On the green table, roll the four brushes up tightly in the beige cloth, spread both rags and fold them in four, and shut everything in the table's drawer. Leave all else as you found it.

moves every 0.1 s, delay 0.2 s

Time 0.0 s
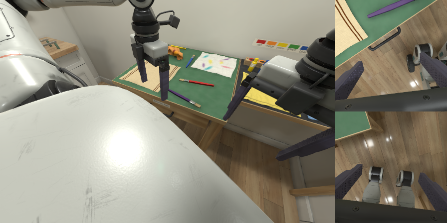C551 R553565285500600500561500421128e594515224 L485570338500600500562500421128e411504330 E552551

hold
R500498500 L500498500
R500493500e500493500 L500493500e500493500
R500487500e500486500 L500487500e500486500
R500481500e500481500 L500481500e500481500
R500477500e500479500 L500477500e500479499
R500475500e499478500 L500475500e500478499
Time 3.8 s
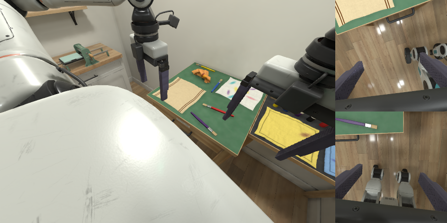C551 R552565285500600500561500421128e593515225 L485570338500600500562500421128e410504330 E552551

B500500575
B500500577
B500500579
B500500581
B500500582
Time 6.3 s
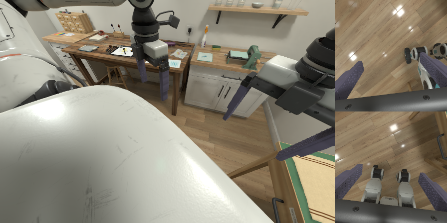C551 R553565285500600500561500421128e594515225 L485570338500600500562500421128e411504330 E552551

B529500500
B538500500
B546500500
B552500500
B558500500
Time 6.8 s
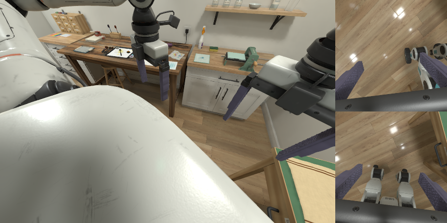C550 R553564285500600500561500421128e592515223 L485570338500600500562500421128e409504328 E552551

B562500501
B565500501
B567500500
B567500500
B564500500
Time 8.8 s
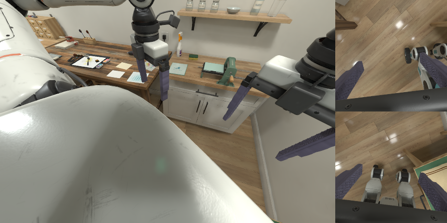C551 R553565285500600500561500421128e594515224 L485570338500600500562500421128e411503330 E552551

E484500
E461499
E433499
E405498
E380498
E360497
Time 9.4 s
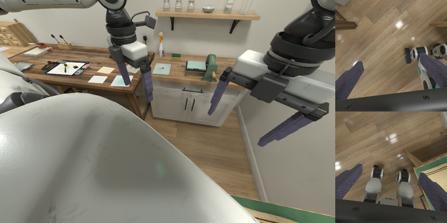C550 R541565294500600500575500434128e593515243 L465570333500600500575500434128e394504311 E541550

E345497
E336497
E335497
E340497
E353497
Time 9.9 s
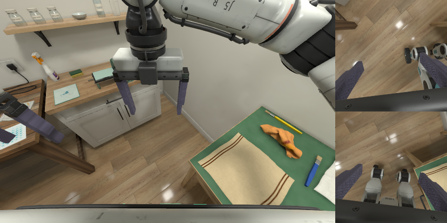C549 R476565304500600500598500518128e549515312 L399570268500600500598500518128e371504199 E490549

E371498
E394498
E422499
E452499
hold
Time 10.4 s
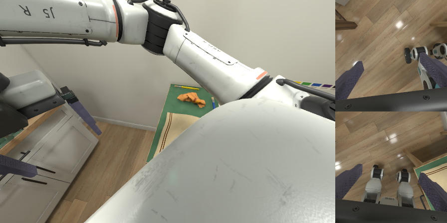C549 R437565275500600500568500574128e490516326 L396571200500600500568500574128e416504128 E452549

hold
hold
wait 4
R500500499
R501501498498500499500
R503502495495501499500e503503505
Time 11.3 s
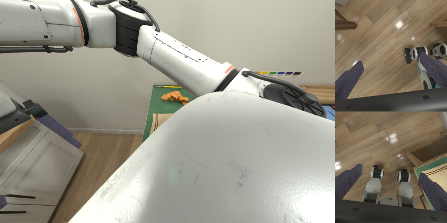C549 R432565267500600500558500581128e479516324 L401571188500600500558500581128e429504119 E446549

R505503492491502498500e506502508
R508502489488503497500e507504510
R509501485486503496500e508508512
R510499482483504495500e510507513
R510497480480506494500e513510516
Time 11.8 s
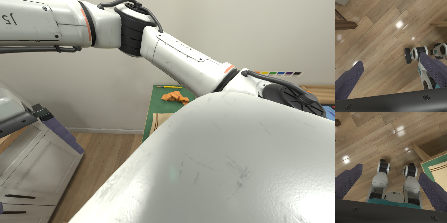C549 R435566263504599485561510578128e482518328 L401571188500600500558500581128e429504119 E446549

R510492478477508494500e516511518
R510486477474510493500e519513520
R507479478472512492500e521513520
R503472480470515491500e523515520
R498466484469518490500e526516520
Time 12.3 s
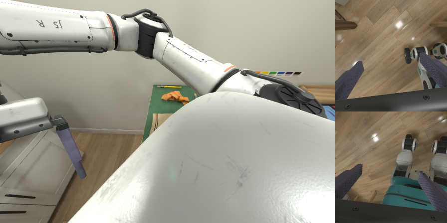C549 R440562251509582444574532559128e491524338 L401571188500600500558500581128e429504119 E446549

R492459492467520489500e530515520
R485454502466523487500e533515519
R477452514465525486500e536518518
R469454529464528484500e537517516
R463460545464531482500e541515514
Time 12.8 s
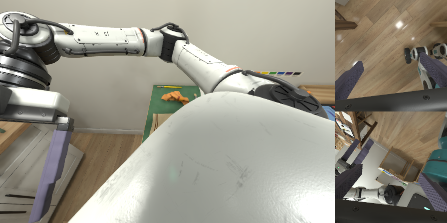C549 R436540247490534406594534502128e508532349 L401571188500600500558500581128e429504119 E446549

R460470561465533480500e542514511
R460482577465534478500e546514509
R464500591466535475500e545514505
R472520601467536473500e547511502
R484539608467537471500e548506499
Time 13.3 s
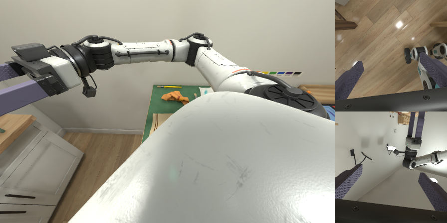C549 R415523280436487424576477439128e532539354 L401570188500600500558500581128e429504119 E446549

R501560614468538469500e552502496
R522574617471539468500
R545577616474539469500
R562571612475541472500
R567560598475540476500
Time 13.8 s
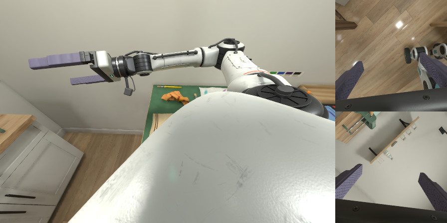C549 R417553342401511492495416446128e562539351 L401570188500600500558500581128e429504118 E446549

R562548578474538480500
R555537559474536484500
R551530544475535488500
R550525532476534490500
R550521523478532491500
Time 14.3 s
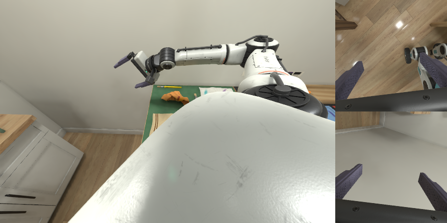C549 R451582386428557539444418516128e574536346 L401570188500600500558500581128e429504119 E446549

R550518516480530491500
R548516509482529492500
R546513503484528492500
R543510498486525493500
R539507495487523493500
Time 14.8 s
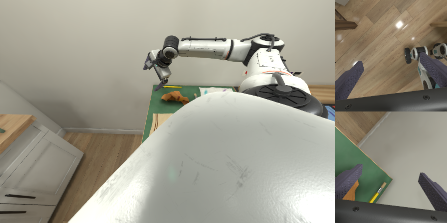C549 R479593396464583543461445574128e575535345 L401570188500600500558500581128e429504119 E446549

R535505494489521493500
R530503492490518494500
R527502492492515494500
R523500492494512495500
R518500493495510496500
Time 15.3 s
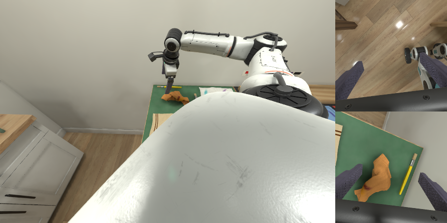C549 R499596392490594532491467594128e576535345 L401570188500600500558500581128e429504119 E446549

R514500495496508497500
R509500496497505497500
R505500498498503498500
hold
hold
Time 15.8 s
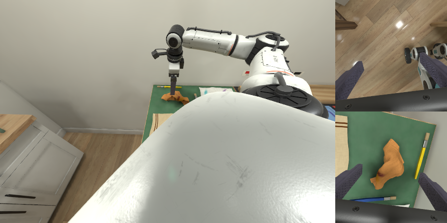C549 R507596389501597525504475597128e576535345 L401570188500600500558500581128e429504119 E446549

R500501503500500500460
R501507519500500500460
R502514536499500500460
R502517542499500500460
R502516540499499501460
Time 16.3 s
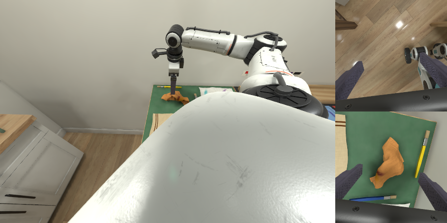C549 R508598395501597524504476597107e573536346 L401571188500600500558500581128e429504119 E446549

R502516534500499501460
R501516530500500500460
R501516526500500500467
R501516522
R501516520
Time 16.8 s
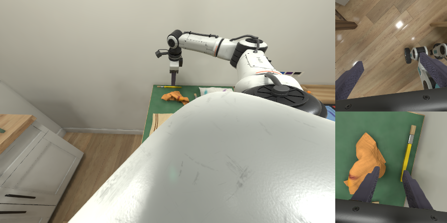C549 R509607414501598521504479598034e563539350 L401570188500600500558500581128e429504119 E446549

R501516519
R501516516
R500516513
R500515510
R500514507
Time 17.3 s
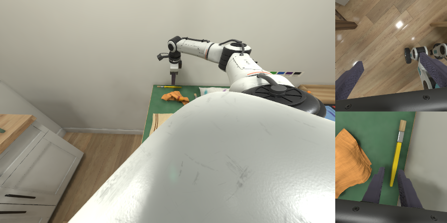C549 R509617424501598521504479598030e556543352 L401570188500600500558500581128e429504119 E446549

R500509504
hold
hold
hold
hold
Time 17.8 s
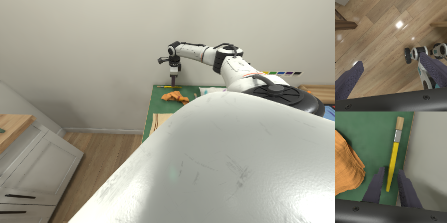C549 R509621427500598522504478598030e553545353 L401570188500600500558500581128e429504119 E446549

R500507502
R500514504500501500500
R500516504
R501513504500501500500
R500509503
R500507501
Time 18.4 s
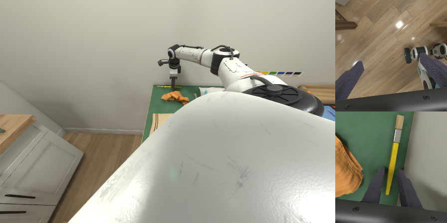C549 R510627428501598522505478598030e550547353 L401570188500600500558500581128e429504119 E446549

R500505500
R500503500
hold
hold
R500501500500500500496
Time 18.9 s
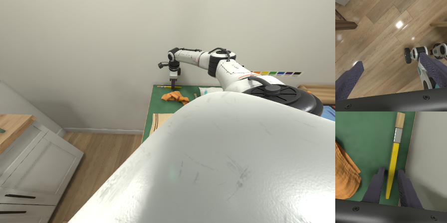C549 R510630429501598522505478597030e549548353 L401571188500600500558500581128e429504119 E446549

hold
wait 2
R500501501500500500496
hold
R500501500500500500496
hold
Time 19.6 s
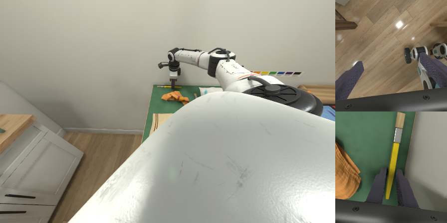C549 R510630429501598522505478597022e549548353 L401571188500600500558500581128e429504119 E446549

R500500500500500500496
hold
R500500500500500500496
hold
R500501501500500500496
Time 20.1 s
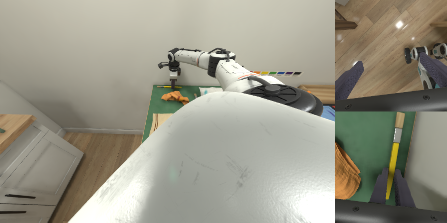C549 R509630429501598522505478597014e549548353 L401570188500600500558500581128e429504119 E446549

hold
hold
hold
R500494499
R500487498
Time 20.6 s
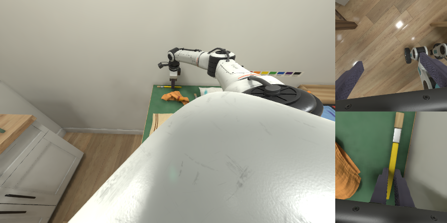C549 R509630429501598522505478597013e549548353 L401571188500600500558500581128e429504119 E446549

R500482497
R500481494e510488500
R500477490
R501474484
R501471477499499500500
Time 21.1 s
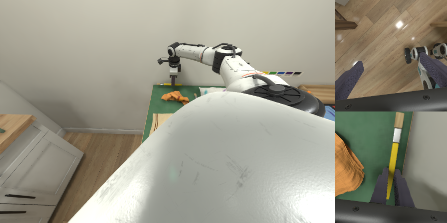C549 R510620426501598522505478597013e554543352 L401570188500600500558500581128e429504119 E446549

R502471471
R502477467498499500500
R502484465
R502492464496500500500
R502498463494500500500
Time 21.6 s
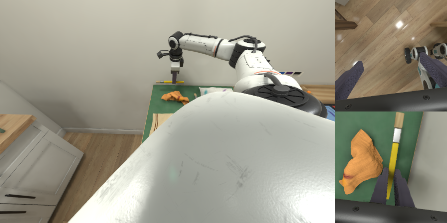C549 R510606410501598521504479598013e568538349 L401570188500600500558500581128e429504119 E446549

R502501462494500500500
R502502460494500500500
R503502457494500500500
R503502455494500501500
R503502453494500501500
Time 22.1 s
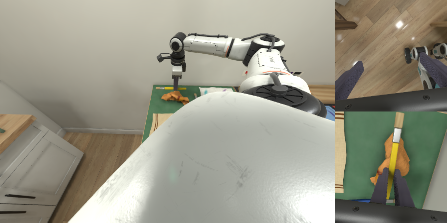C549 R512606388501599512504488599013e577535344 L401570188500600500558500581128e429504119 E446549

R503503451494500500500
R503505449493500500500
R503506451494500500500
R502504469496500500500
R500501490
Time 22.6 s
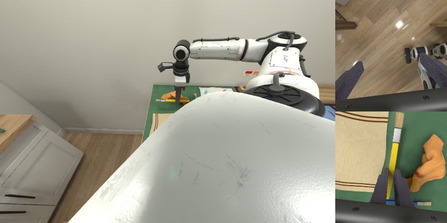C549 R513608361500600502504498600013e585532339 L401570188500600500558500581128e429504119 E446549

hold
hold
R500500500
R502500499 B502500500
R505500497 B505500500
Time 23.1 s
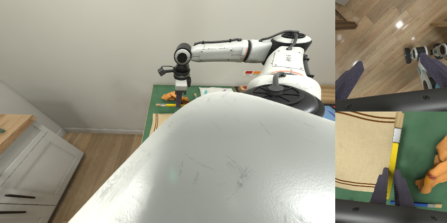C549 R513608359500600500504500600013e585532339 L401570188500600500558500581128e429504119 E446549

R507500495 B509500500
R508500494 B510500500
R507500495 B509500500
R505500497 B506500500
hold
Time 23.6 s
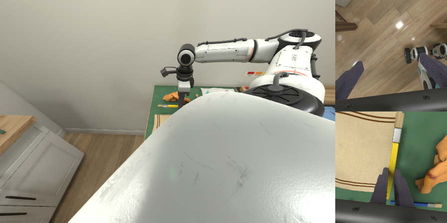C549 R517608356500600500504500600013e589530336 L401570188500600500558500581128e430504118 E446549

R499500500
L500500500 B500500498
R499500500 L500500501 B500500497
R498500500 L499500502 B500500496
R498500500500499500500 L500500502500501500500 B500500496
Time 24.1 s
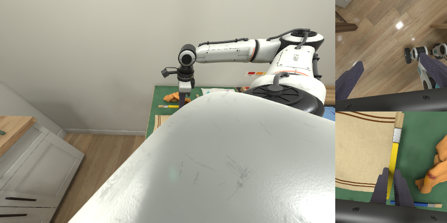C549 R517608356500600500504500600013e589530336 L401570188500600500558500581128e429504119 E446549

R497500500 B500500495
R495500500500499500500 L499500501 B500500494
R495500500500499500500 L499500502 B500500493
R495500500500499500500 L499500502 B500500492
R494500500500499500500 L500500502 B500500491
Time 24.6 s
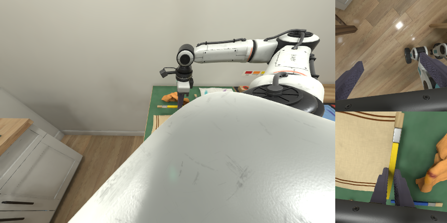C549 R515608356500600500502500600013e587531337 L401570189500600500559500581128e429503120 E446549

R492500500500498500500 L500500502500501500500 B500500490
R491500500500498500500 L499500502 B500500489
R491500500500498500500 L499500502 B500500488
R490500500500498500500 L500500502 B500500487
R489499500500498500500 B500500486
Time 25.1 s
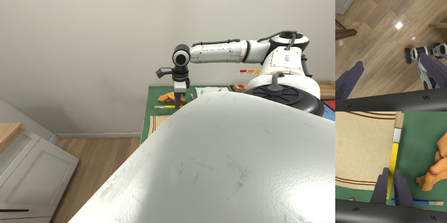C549 R511609356500600500499500600013e584532340 L400570190500600500560500580128e428502120 E446549

R488500500500497500500 L499500501 B500500486
R488500500500497500500 L499500501500501500500 B500500485
R487500499500497501500 L500500501 B500500484
R486500499500497501500 L500500501 B500500483
R485500499500497500500 L500500501 B500500483
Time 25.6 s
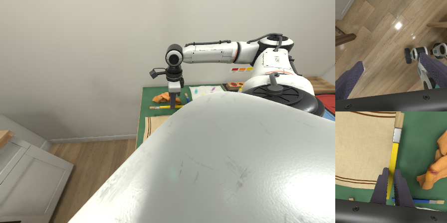C549 R504608356500600500494500600013e578535344 L400570191500600500560500580128e428502121 E446549

R484500498500497500500 L499500502 B500500482
R484500498500497500500 B500500482
R484500498500496500500 L500500501 B500500481
R483500498501496500500e484501508 L500500501500501500500 B500500480
R482500498501497500500e483500507 L500500501 B500500479
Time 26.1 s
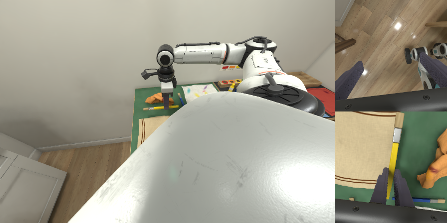C549 R495609355500600500488500599013e570538348 L400570192500600500560500580128e427501122 E446549

R482499497500496500500e484504506 L500500501 B500500479
R482500496499496500500e483505506 L500500501 B500500479
R481501496500496501500 L500500501 B500500478
R480500496500496501500 L499500501 B500500478
R480499496500496500500 L499500501 B500500477
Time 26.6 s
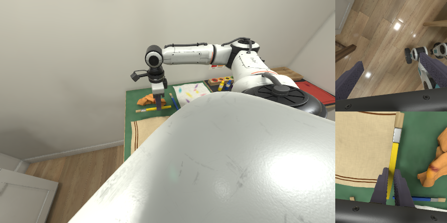C549 R486608353500600500481500598013e561539351 L400570192500600500561500579128e428500121 E446549

R480500495500495500500 L500500501 B500500477
R480500494500495500500 L500500501e501497501 B500500477
R479500494500496500500 Le501497500 B500500477
R479500494500496500500 B500500476
R480500493500495500500 L500500501500501500500 B500500475
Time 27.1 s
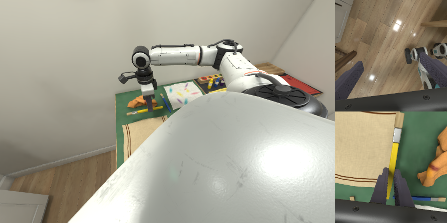C549 R475608350500600500473500596013e550541354 L400570193500600500561500579128e428500122 E446549

R480500493500495501500 B500500475
R479500492500495501500 B500500476
R478500491500495500500 B500500476
R478500491501495500500 B500500476
R479500491501495500500 B500500475
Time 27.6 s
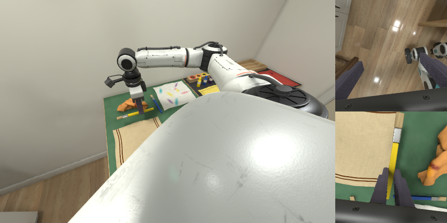C549 R462609346500600500463500593013e537544354 L400570193500600500562500579128e427499123 E446549

R480500491500495500500 B500500475
R480500490500496501500 B500500476
R479500490500496501500 B500500476
R479500489500495500500 B500500476
R481500489500495500500 B500500476
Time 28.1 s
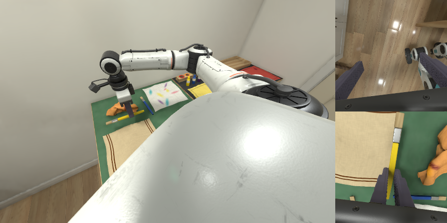C549 R450609340499600500455499589013e525545353 L400570193500600500562500579128e427499123 E446549

R481500489500495500500 B500500476
R481499489500495500500 B500500476
R481500488500495501500 B500500476
R481500488500495501500 B500500477
R482500487500496500500 L500500499 B500500478
